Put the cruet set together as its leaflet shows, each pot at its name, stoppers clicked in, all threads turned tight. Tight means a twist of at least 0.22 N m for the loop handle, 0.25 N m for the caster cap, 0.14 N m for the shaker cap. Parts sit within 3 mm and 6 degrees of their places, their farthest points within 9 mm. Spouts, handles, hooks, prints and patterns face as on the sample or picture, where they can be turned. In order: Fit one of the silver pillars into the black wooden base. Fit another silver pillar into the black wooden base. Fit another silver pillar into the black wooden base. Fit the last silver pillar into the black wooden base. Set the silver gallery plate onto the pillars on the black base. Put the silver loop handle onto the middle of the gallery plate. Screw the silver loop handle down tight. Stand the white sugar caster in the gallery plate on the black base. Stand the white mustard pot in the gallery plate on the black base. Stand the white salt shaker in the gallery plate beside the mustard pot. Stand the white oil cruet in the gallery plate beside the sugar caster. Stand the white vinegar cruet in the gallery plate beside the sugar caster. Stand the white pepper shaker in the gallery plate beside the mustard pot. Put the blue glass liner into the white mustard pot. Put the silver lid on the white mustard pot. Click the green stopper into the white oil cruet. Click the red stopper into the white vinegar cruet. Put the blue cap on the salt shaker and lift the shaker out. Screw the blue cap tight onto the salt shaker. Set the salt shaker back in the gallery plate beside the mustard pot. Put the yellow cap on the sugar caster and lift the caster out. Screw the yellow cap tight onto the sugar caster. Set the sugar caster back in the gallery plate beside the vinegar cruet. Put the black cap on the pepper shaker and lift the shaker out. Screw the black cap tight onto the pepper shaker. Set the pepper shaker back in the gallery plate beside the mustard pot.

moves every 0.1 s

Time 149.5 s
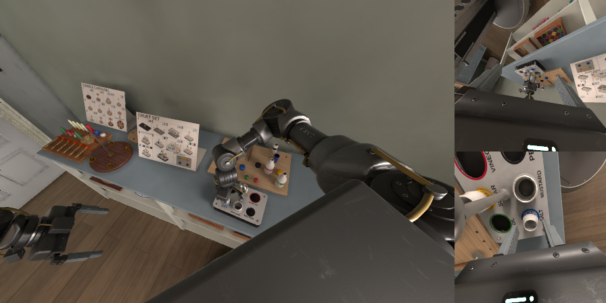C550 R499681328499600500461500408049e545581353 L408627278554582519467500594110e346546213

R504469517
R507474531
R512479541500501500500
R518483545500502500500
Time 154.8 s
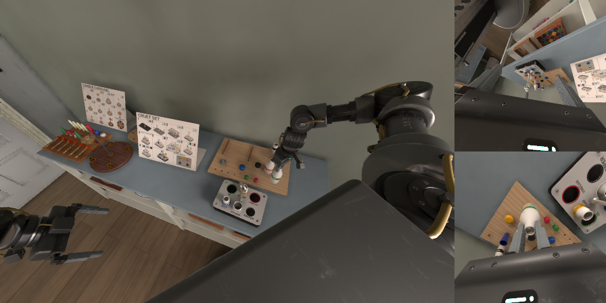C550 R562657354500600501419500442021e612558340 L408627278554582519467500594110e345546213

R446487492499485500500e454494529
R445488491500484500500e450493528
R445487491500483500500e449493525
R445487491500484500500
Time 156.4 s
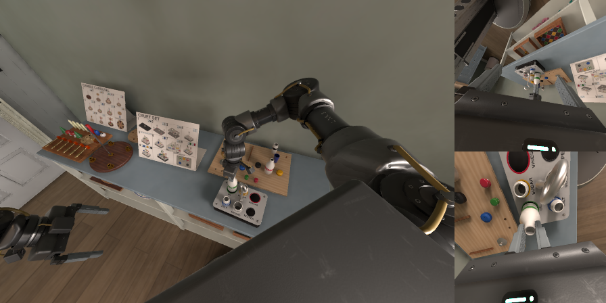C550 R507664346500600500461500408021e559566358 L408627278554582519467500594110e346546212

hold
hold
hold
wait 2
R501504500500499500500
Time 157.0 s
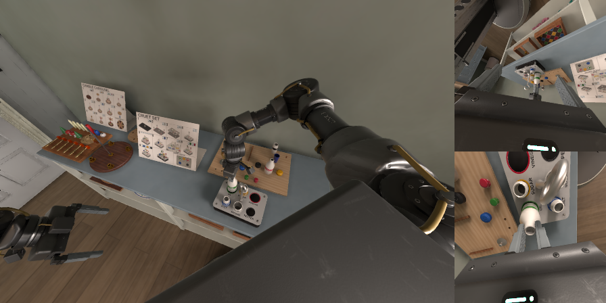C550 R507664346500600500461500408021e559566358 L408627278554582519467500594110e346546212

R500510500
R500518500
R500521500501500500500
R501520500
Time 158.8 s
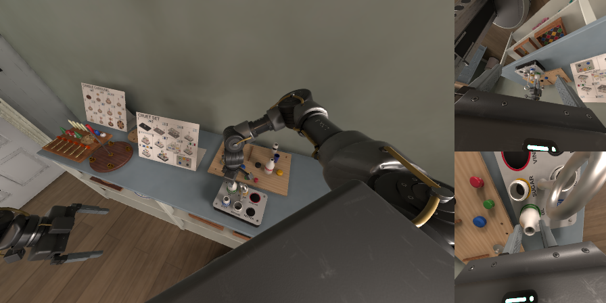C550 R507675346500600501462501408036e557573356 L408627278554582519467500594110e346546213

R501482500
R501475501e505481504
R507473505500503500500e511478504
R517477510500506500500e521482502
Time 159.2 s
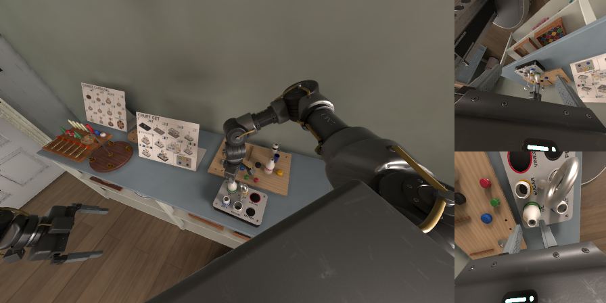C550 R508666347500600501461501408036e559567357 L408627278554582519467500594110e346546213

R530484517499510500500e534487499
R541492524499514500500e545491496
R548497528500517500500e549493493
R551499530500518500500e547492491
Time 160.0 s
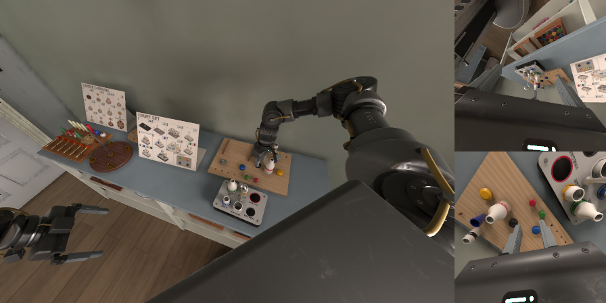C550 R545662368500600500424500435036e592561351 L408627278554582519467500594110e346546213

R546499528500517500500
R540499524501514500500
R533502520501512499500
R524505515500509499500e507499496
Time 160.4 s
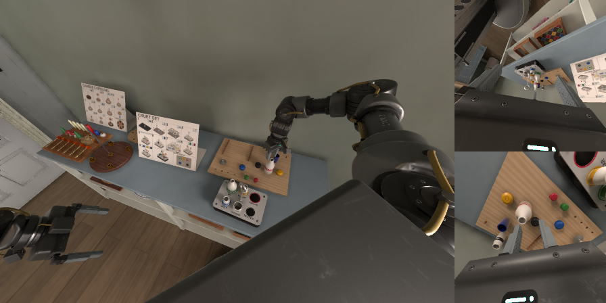C550 R560662377500600500413500451036e601561347 L408627278554582519467500594110e345546213

R515509509500505500500e502500499
R508512505500503500500e499504500
R504511502
R501506501
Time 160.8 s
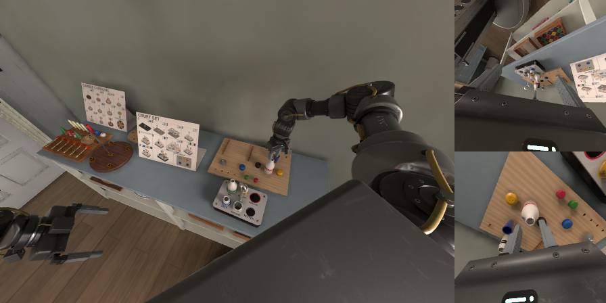C550 R563666379500600500411500454036e602562347 L408627278554582519467500594110e346546212

hold
hold
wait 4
R500506499
R500511499
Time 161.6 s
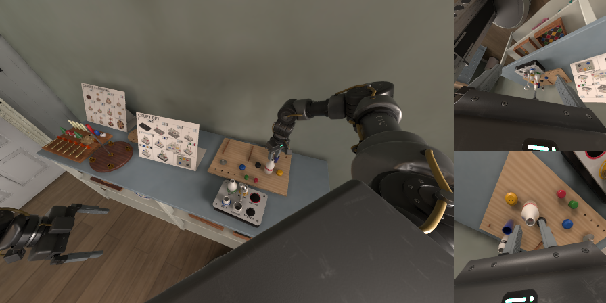C550 R563667379500600500411500454036e601563347 L408627278554582519467500594110e346546213

R500517499
R500518500
R500516500
R500511500
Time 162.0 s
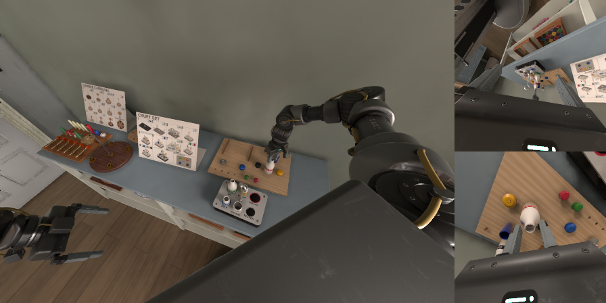C550 R563674379500600500411500454036e599566347 L408627278554582519467500594110e346546212

hold
R500502499
hold
R500500500500500500464
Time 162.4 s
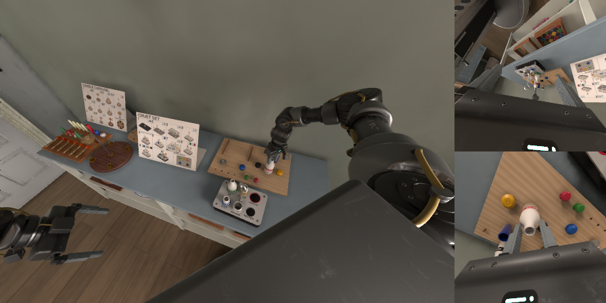C550 R563675379500600500411500454036e599567347 L408627278554582519467500594110e346546213

hold
hold
hold
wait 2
R500493499
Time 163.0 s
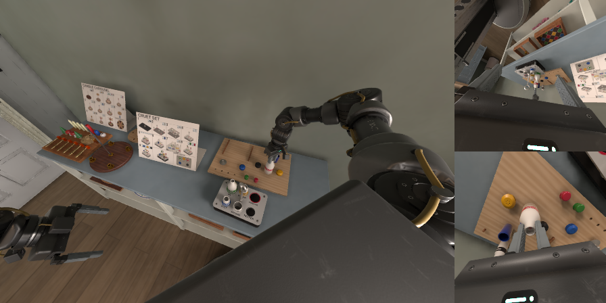C550 R563675379500600500411500454021e599567347 L408627278554582519467500594110e346546213

R499485498
R494477491500496500500
R489474481500492500500
R481479467500486500500e507487498
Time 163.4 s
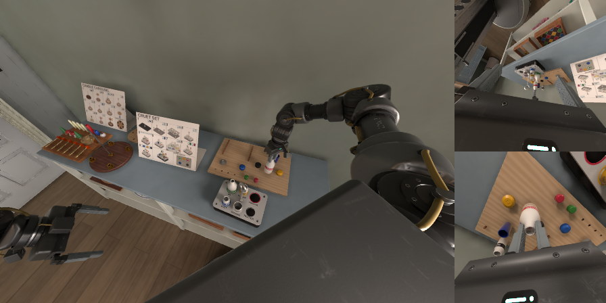C550 R561668376500600500414500450021e602564346 L408627278554582519467500594110e346546212

R475485456500481500500e502492500
R471490449500478500500e495496503
R470492448500477500500e491499505
R470492448499477500500e484501508
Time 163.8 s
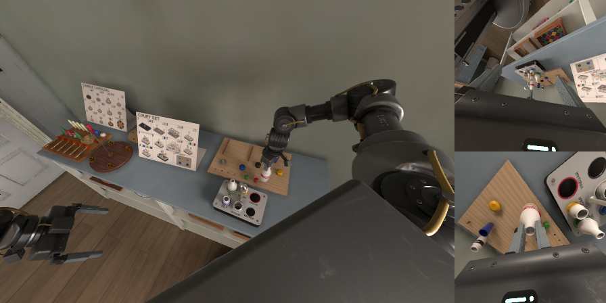C550 R550663357500600501431501428021e601561347 L408627278554582519467500594110e346546213

R471492449499478500500e480502510
R474492455499481500500e476502511
R478494461499483500500e475504510
R483499471500487500500e478504509
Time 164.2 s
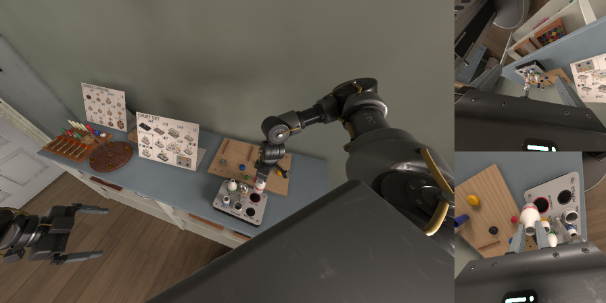C550 R540660339500600501453501412021e592562351 L408627278554582519467500594110e346546213

R488504479500491500500
R493510487500495500500
R497512494
R499509498499499500500
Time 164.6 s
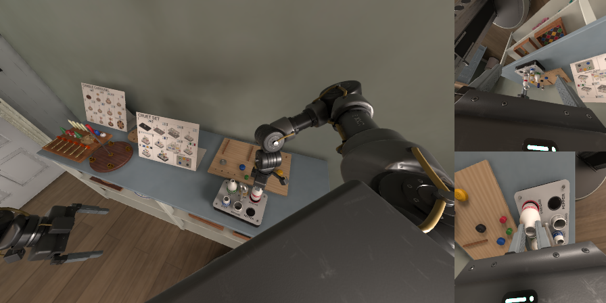C550 R537663333500600501461501408021e586566353 L408627278554582519467500594110e346546213

hold
hold
hold
hold
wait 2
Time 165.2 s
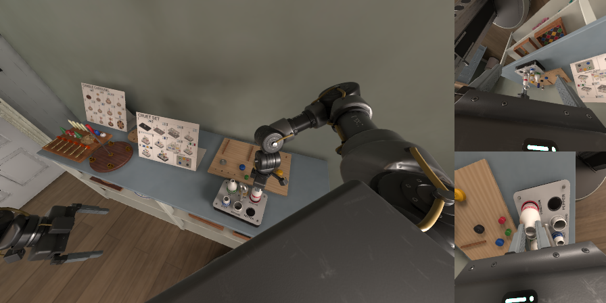C550 R537664333500600500462500408021e586566353 L408627278554582519467500594110e346546213

R501504500
R501510499
R500517499
R500521500501500501500
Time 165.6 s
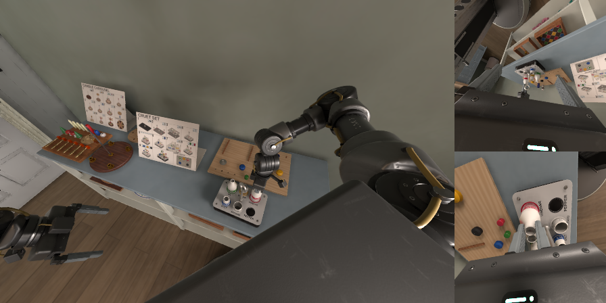C550 R537669333500600500462500408021e586569352 L408627278554582519467500594110e346546213

R500519500
R500514500
R500509500
R500507499
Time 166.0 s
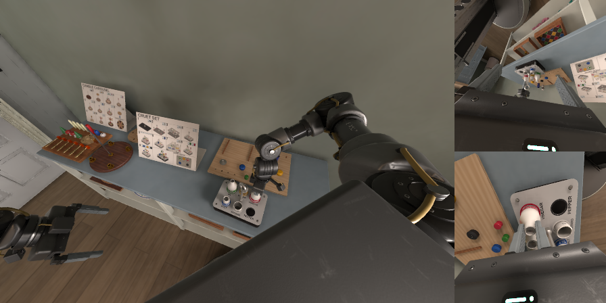C550 R537675333500600501462500408021e586573351 L408627278554582519467500594110e346546212

hold
R500501500
hold
hold
R500501500500501500515
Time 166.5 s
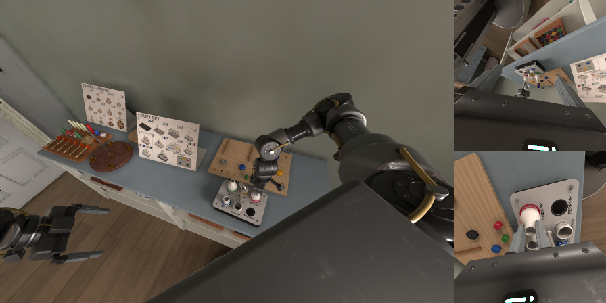C550 R537675333500600501462500408021e586574351 L408627278554582519467500594110e346546213

hold
hold
hold
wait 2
R501497500
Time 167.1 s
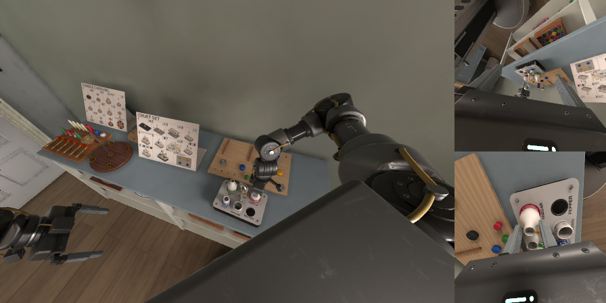C550 R537676333500600501461501408036e586574351 L408627278554582519467500594110e346546213

R500490500
R500482501
R501474502
R505474509500502501500e512479500
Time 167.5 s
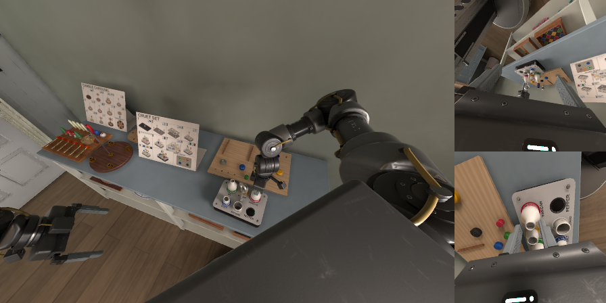C550 R537669333500600501461501408036e587570352 L408627278554582519467500594110e346546212

R510480520501506503500e523481494
R517490532502510504503e534484489
R522499544503513506500
R526505552504515507500
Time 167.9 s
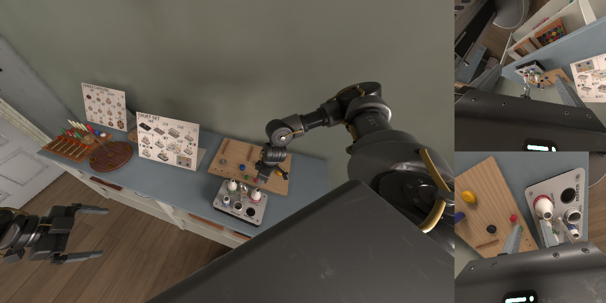C550 R542664345495600503450500413039e599564348 L408627278554582519467500594110e346546213

R527506556504516507500
R528506556505517507503
R527506556506517506500
R527506556506517506500
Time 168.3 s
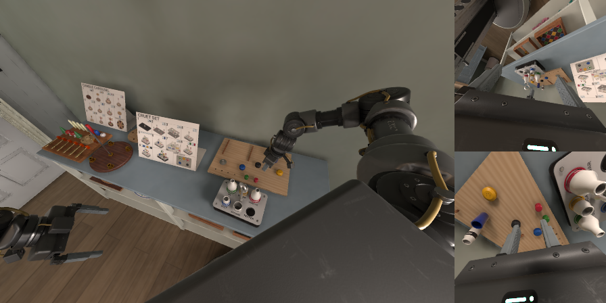C550 R553667367487598512432500427042e610564341 L408627278554582519467500594110e346546212

R527506556506516506500e508501494
R528506557507516505504e505502496
R528506556507516505500e499506500
R528507556507517505500e496507502
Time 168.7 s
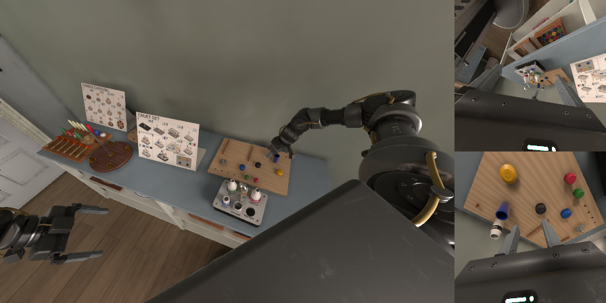C550 R564669389484596523418500443046e612565339 L408627278554582519467500594110e346546212

R527506556508517504500
R526506553508516503500
R524505547507514503500
R519506539506511502503
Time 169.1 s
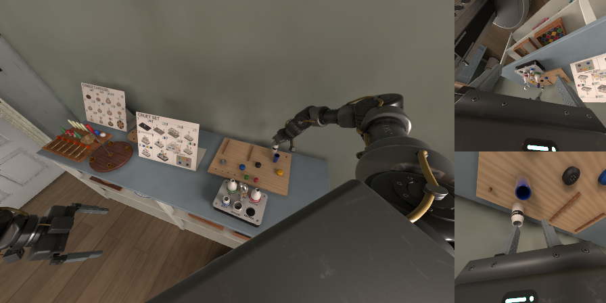C550 R574671408485593534408500460046e609569341 L408627278554582519467500594110e346546212

R514509529504509501500
R508512518503506501500
R504514510
R501513503
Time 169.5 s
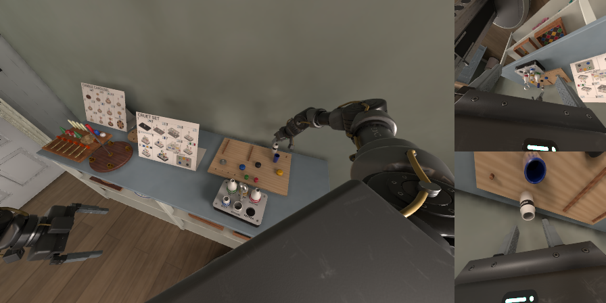C550 R580675418487591540405500470049e604574343 L408627278554582519467500594110e346546212

hold
R500502500
hold
hold
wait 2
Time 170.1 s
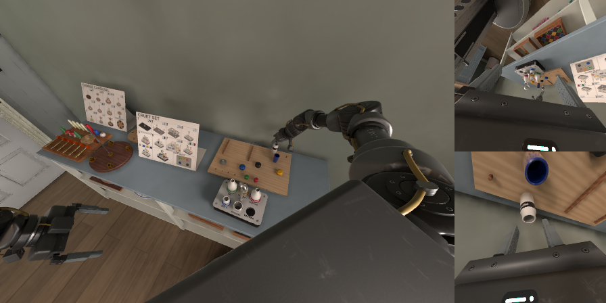C550 R580677419487590541405500470049e603575343 L408627278554582519467500594110e346546212

hold
R500504500
R500509500
R500517500
R500522500500501500500
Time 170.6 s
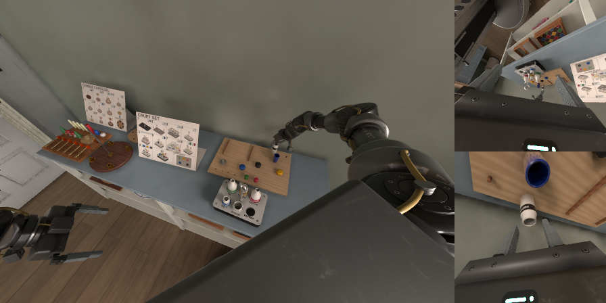C550 R580680419487590541405500470049e601578344 L408627278554582519467500594110e346546213

R499522499
R500518500
R500512500
R500508500
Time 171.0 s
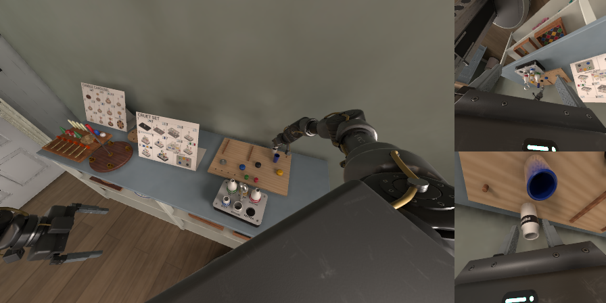C550 R580688419487591541404500471049e597583344 L408627278554582519467500594110e346546212

R499505500
hold
R501500500
R501499500500500499460
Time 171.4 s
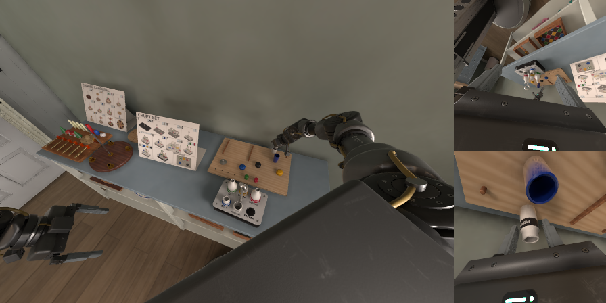C550 R579689419487590541404500471049e596585344 L408627278554582519467500594110e346546212

R501499500500500500460
R500500500500500500460
R500500500500500500460
R500500500500500500490
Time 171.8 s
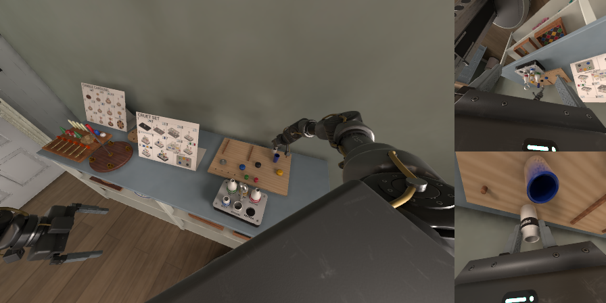C550 R580689419488590541404500471034e596585344 L408627278554582519467500594110e346546212

R500500500500500500490
R500500500500500500490
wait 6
R500493500e502492502
R500485499
R499471497500499500500
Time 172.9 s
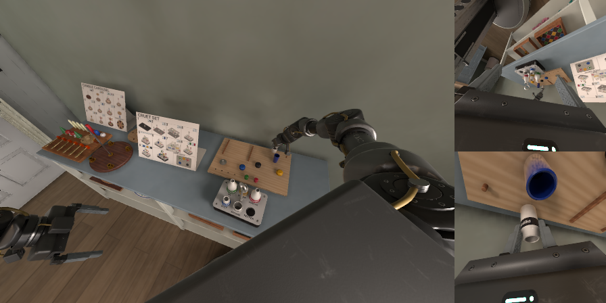C550 R580687419488590541404500471034e597582344 L408627278554582519467500594110e346546212

R496463493500498500500
R491463483500494500500
R485471471500490500500
R479480458500485500500
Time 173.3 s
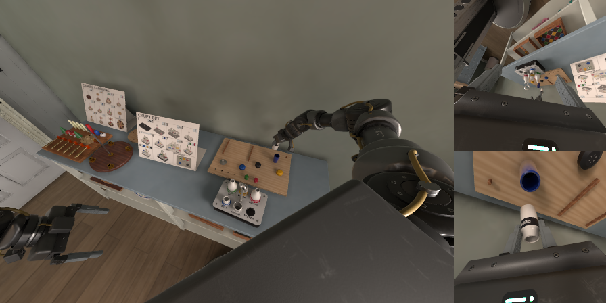C550 R577675415486590540406500466034e608572341 L408627278554582519467500594110e346546212

R475485450500483501500e527482485
R473487446499482501500e524484485
R472487446499481501500
R472488446499481500500
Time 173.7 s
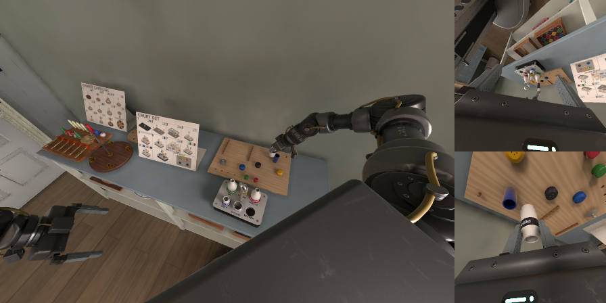C550 R566668393476590535418500443034e618565335 L408627278554582519467500594110e346546212

R472488445500481500500
R472488445500481500500
R473487444500481500500
R473488445499482500500
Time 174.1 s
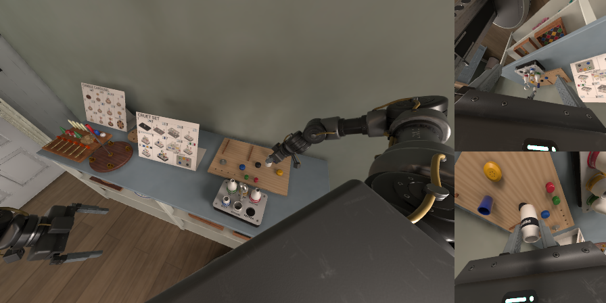C550 R555663371468591528435501424034e623563330 L408627278554582519467500594110e346546212

R473488445499482500500
R473487445500481501500
R473487445500481501500e498498501
R474487445499482500500
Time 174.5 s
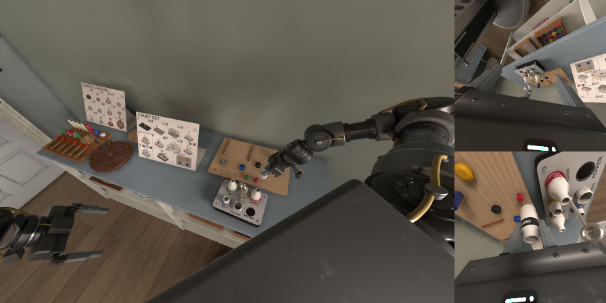C550 R545658350462590519456501410034e625563329 L408627278554582519467500594110e346546212

R474488446499482500500
R475489447500482500500
R475491449500483500500
R478496455500485500500
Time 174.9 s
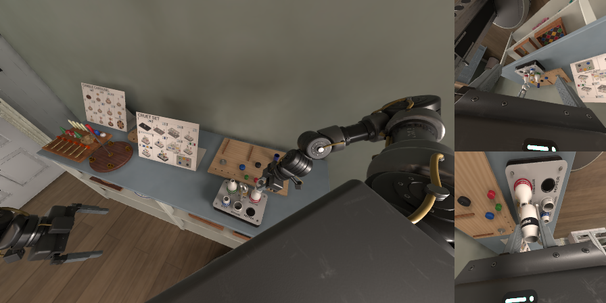C550 R536654331459591511476501403034e620564333 L408627278554582519467500594110e346546213

R482504463499487500500
R487515472499490500500
R491523479499493500500
R495531487500496501500e491522500
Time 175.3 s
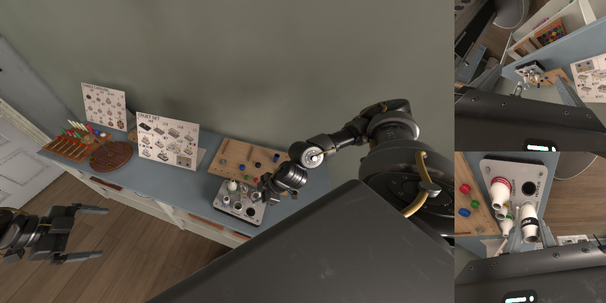C550 R529659316458591503493500400034e613571337 L408627278554582519467500594110e346546212

R497534494
R499536498
R500536499500500500500
R501529500
